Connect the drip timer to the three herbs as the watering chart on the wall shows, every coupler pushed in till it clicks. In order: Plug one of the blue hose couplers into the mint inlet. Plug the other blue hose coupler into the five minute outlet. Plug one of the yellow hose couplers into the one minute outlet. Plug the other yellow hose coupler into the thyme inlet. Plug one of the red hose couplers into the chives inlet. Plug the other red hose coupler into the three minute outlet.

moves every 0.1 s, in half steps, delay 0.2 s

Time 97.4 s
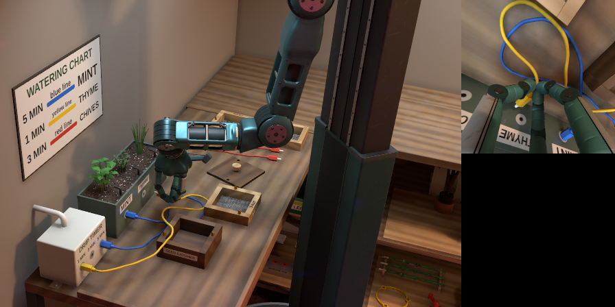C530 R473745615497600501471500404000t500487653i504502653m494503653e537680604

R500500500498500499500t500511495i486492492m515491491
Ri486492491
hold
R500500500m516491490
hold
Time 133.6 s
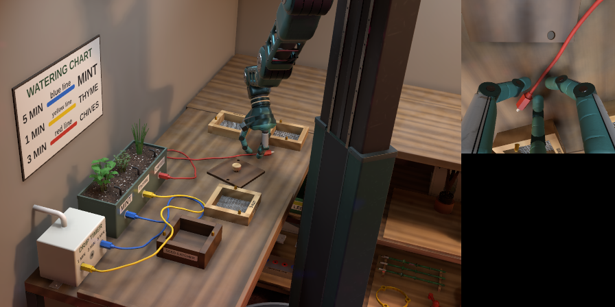C530 R536753698500600500463500593025t500479652i518511653m482510653e539660660

hold
R501502498i499500500
R504504498t500503500i498499500m503498500
Rt500505500i496498500m505497500
Rt500505500
Rt500505500i496498500m504497500
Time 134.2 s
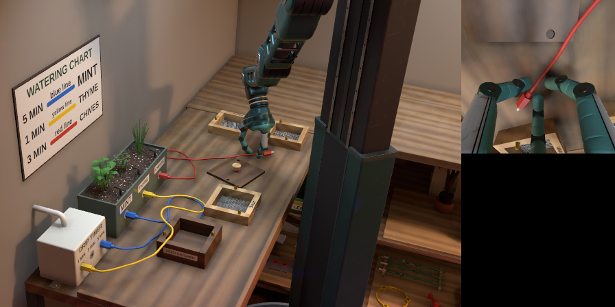C530 R537753698501600500463500593020t500481652i517510652m484509653e539660660

Rt500505500i496498500m505497500
Rt500505500i496498500
Rt500505500i496498500m504497500
Rt500506500i496497500m505497500
Ri495497500m505497500
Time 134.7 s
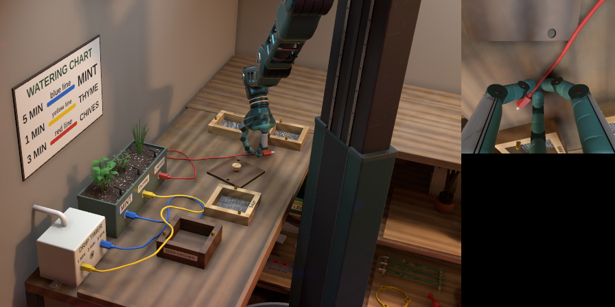C530 R537753698501600500464501593010t500487653i513507653m489506653e539660660

R498506499i494497499m506496499
Rt500502498i493496498m507496498
Ri497498498m508495498
hold
Rt500505498i496498498m504498498
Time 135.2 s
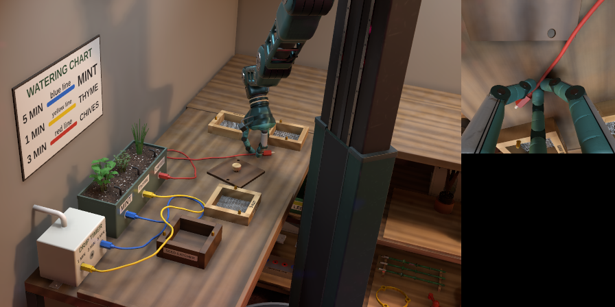C530 R537753698501600500464500593006t500487654i510506654m492504654e539660660

R498508496499498502500t500513494i486492492m513493491
Rt500521489i477487485m522487483
R498506496t500525486i472484479m528484477
Rt500524486
hold
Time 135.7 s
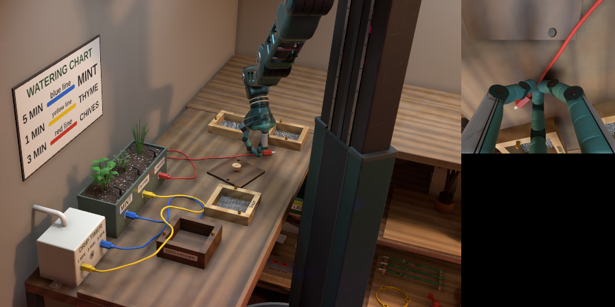C530 R537753698501600500463501593001t500488653i507504652m494503653e539660660

hold
R498496496505488503500
R498486496509474504500
R496474495514462505500
R495466494518452505500t500521489i480488485m523487483
R492460490519446504500t500520489m522487483
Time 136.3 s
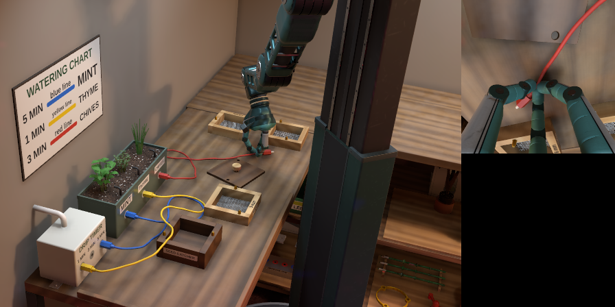C530 R537752698499600503454497589001t500488653i506504652m494503653e540665653

R489456488520442502500t500522488i478487484m525486481
R483454486522440501500t500524486i476486481m527484478
R478452482522440501500i476486480
R473452479521440498500
R470452474521440498500
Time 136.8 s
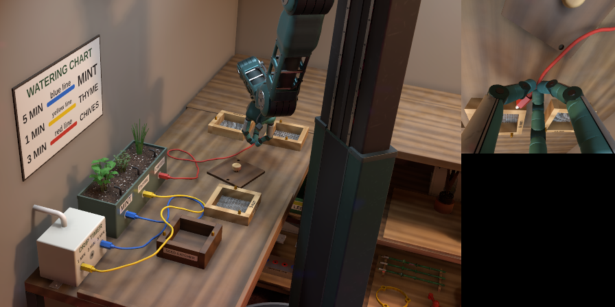C530 R534740696490598518418482554001t500488653i506504652m494503653e541676631

R463450466520440497500
R460450460520440497500
R454450451518440495500
R447452443518440495500
R439454430515440496500
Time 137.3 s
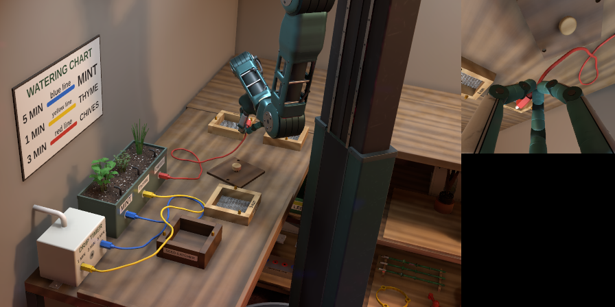C530 R523725686478593528402480490001t500488653i506503652m494503653e546681608

R434458417512440496500
R434464410510442497500
R434470402506446499500
R435478398503452500500
R437486395499456502500
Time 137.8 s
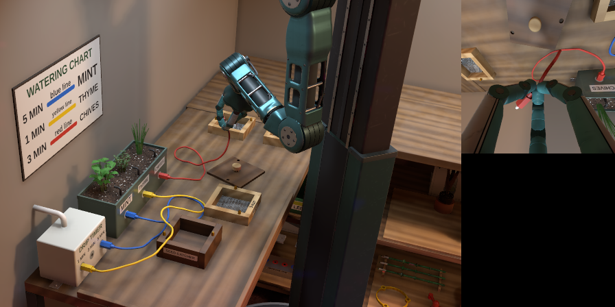C530 R507714667468591525419488442001t500488653i506503652m494503653e555680598

R439494391498460503500
R443500389495464504500
R445506388493468503500
R446512386490472503500
R450518387489474502500
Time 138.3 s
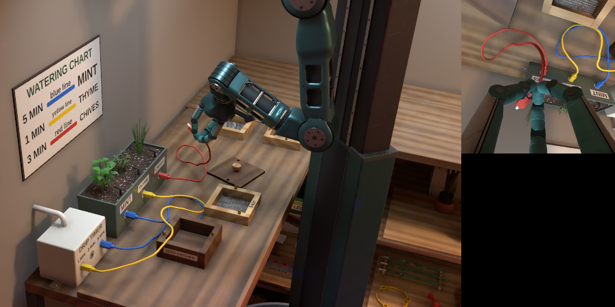C530 R491711638460591512449489415001t500488653i506503652m494503653e565679600

R454522385489476502500
R456526386489478502500
R457530384487480501500
R459534385487482501500
R461538385487484501500
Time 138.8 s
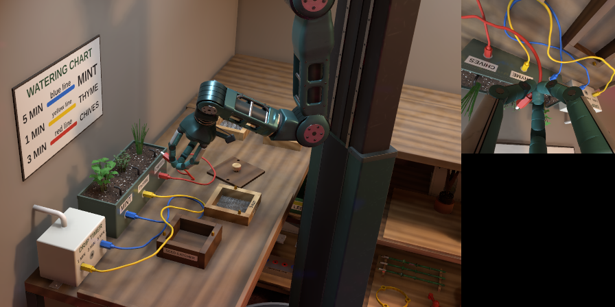C530 R477716604458590494473481405001t500488653i506503652m494503653e556680607

R460540386488486499500
R462542388488488496500
R462546390488488496500
R463550393489488495500
R463550400493490493500
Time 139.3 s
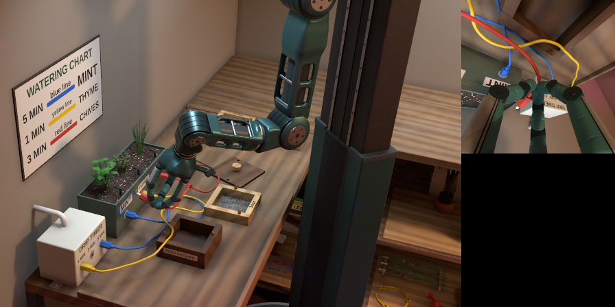C530 R466727572460589479487472405001t500488653i506503651m494503653e541680600

R462546415497492490500
R461542434499494487500
R460538450503496485500
R460528470506498485500
R462520488508498486500m527484477
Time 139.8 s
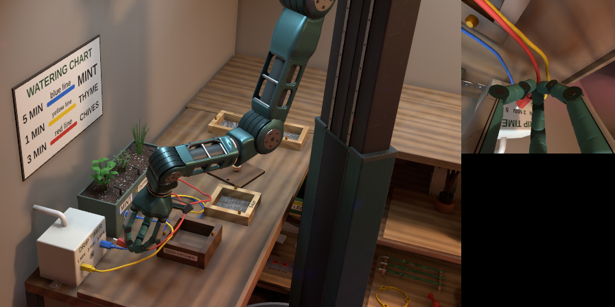C530 R456740549471592473491470405001t500488653i506503651m494503653e522674585

R476510500507500490500
R492502501503500495500
Rt500521488i480489485m523487482
Rt500514493i488493492m516491489
Rt500513494i489494493m514492491
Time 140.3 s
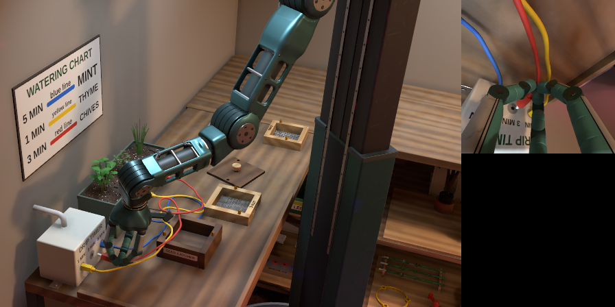C530 R450743546480595478490475404001t500488653i506503651m494503653e512668579

hold
R500502500
hold
hold
R497504500
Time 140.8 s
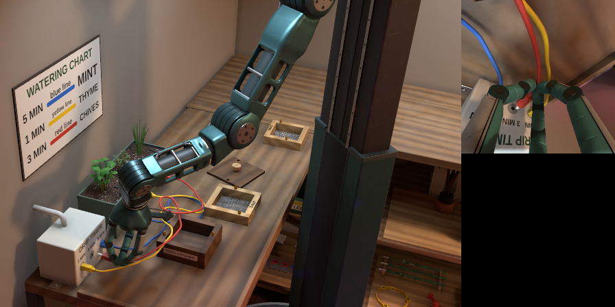C530 R450744546479595478490475404001t500487653i506503651m494503653e512668579

R492506501502504501500
R487508501
R486506500499504502500
R489504502
R493502503
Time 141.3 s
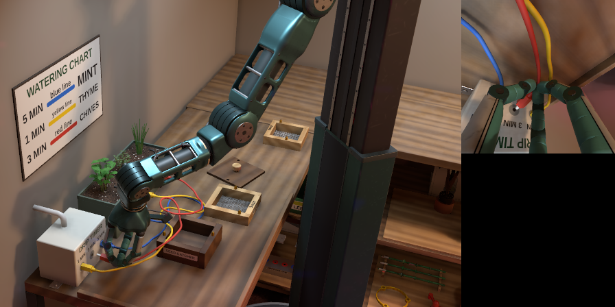C530 R448745546478595479488476404001t500487653i506503651m494503653e510667578

R493500503
R492498501
R492500501
R494500501
R496496502
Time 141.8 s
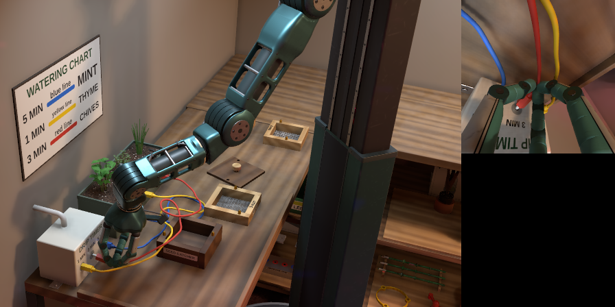C530 R446745547478595478487475404001t500487653i506503651m494503653e508666578

R496490502t500515493i488493492m515491490
R497490500t500517492i485492490m518490488
R497490500t500519490i483490488m520488485
R493494503t500521489i481489486m522487483
R490498503t500522487i478487483m525486480
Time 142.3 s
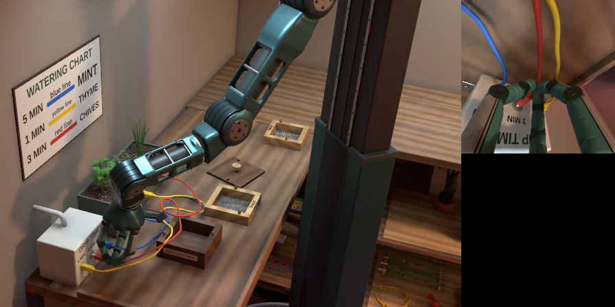C530 R445744547478595478487475404001t500487653i506503651m494503653e508666578

Rt500524486i476486481m527485478
R493498503
R493498503
hold
hold
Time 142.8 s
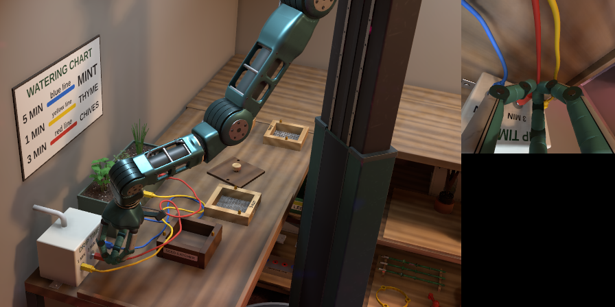C530 R445743547478595478487475404000t500488653i506503651m495503653e508666578

R488498504
R484498506
R480498508
R477500508
R474498509
R471496509
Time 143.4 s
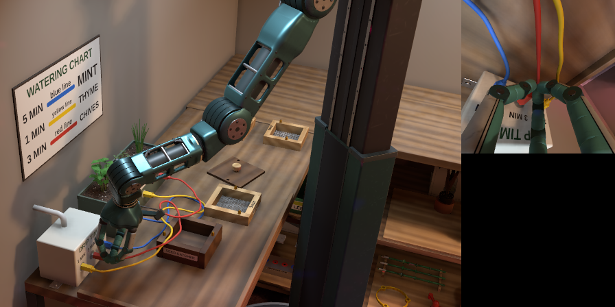C530 R444743548479595478487475404000t500488653i506503651m495503653e506664578

R466496510
R462496512
hold
hold
hold
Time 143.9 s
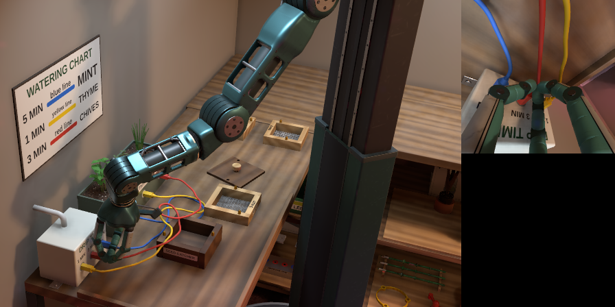C530 R443743548480596478488475404000t500488653i506503651m496503653e504663577

R478498511
R484498508
R489498505
R495498504
R502498501
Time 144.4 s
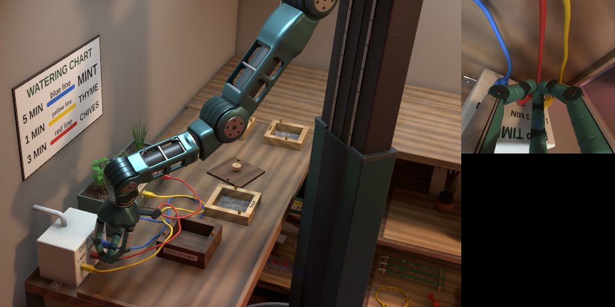C530 R443743548479595478488475404000t500488653i506503651m495503653e505664578

R506500499
R504500498t500517490i483490487m518489485
Rt500505496i497498496m503498495
Rt500497499i507504501m492504500
R502500497t500496499i508505501m491505500
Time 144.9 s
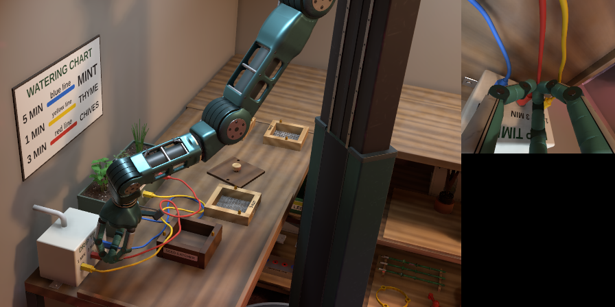C530 R443743548478595478487475404000t500488653i506503651m495503652e507665578

R503500500i509505502m491505501
Rt500498500i505503502m495503501
Ri501501501
R500498500
R508486503
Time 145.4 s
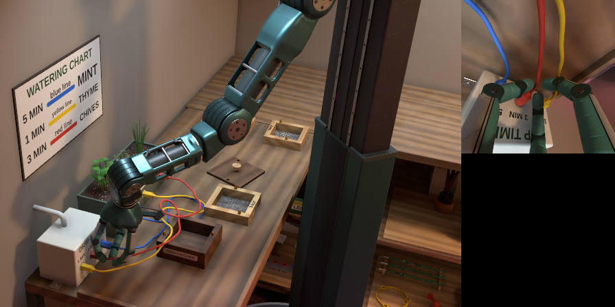C530 R444743547478595478487475404017t500483652i515509653m486508652e507665578

R518472505t500497500i502501500m498501500
R524474512t500496500i504502500m497502500
R523482516
R515492510
R503498502
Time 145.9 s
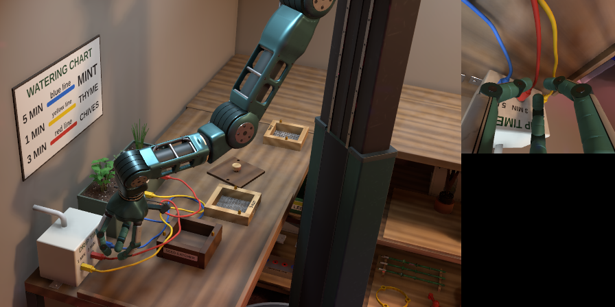C530 R448738549478595478487475404021t500480652i516509653m484509653e512669580

hold
hold
R500492503494514501500
R502486504489530502500
R505484503486540502500
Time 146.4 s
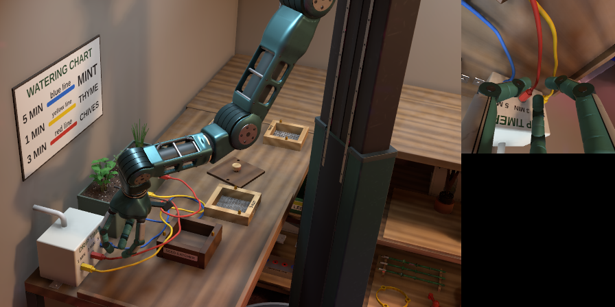C530 R449738550478595478486475404024t500479652i518510653m482510653e514670582

R504484501482546502500
R506486499478552499500
R510488497477556498500
R515492496477554498500
R518494495475554497500
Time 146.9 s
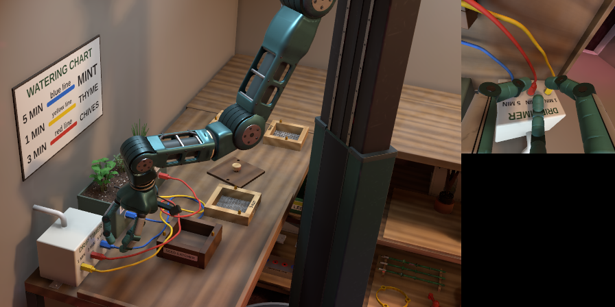C530 R450733550465590475445458428024t500479652i518510653m482510653e517673586

R523492494475554494500
R531492497474554492500
R540490502472554490500
R548486505474554489500t500497500i502501500m498501500
R562480509473554486500t500492500i507504500m493504500
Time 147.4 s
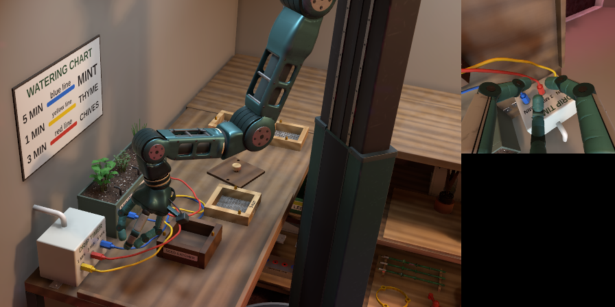C530 R458731549456586474416451476024t500479652i518510653m482510653e525677592

R573474515473552483500t500487500i512507500m488507500
R581470520474548482500t500484500i515509500m485509500
R583468524478544479500t500486500i513508500m486508500
R578472525481538479500t500491500
R568478521483532478500
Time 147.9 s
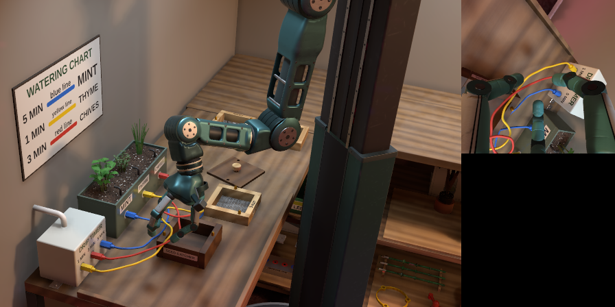C530 R476724553457587474410463524054t500464652i531518653m470517653e540680600

R556484518485526480500
R544490511487518484500
R525496506492510490500
hold
hold
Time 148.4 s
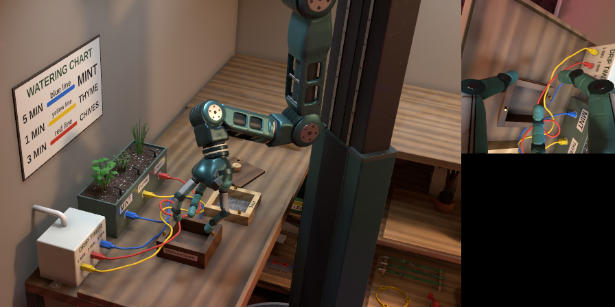C530 R492719557466590471415484551068t500458653i537521653m463521653e555680608

hold
hold
hold
hold
hold
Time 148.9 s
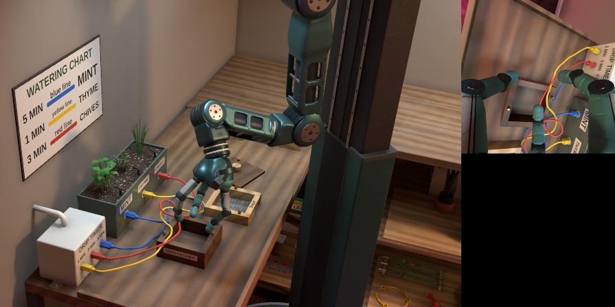C530 R492719557467590471415485551068t500458653i537521653m463521653e555680608

hold
hold
hold
hold
hold
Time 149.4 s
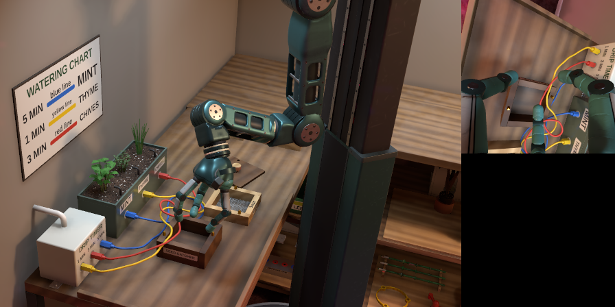C530 R492719557467590472415485551068t500458653i537521653m463521653e555680608

done
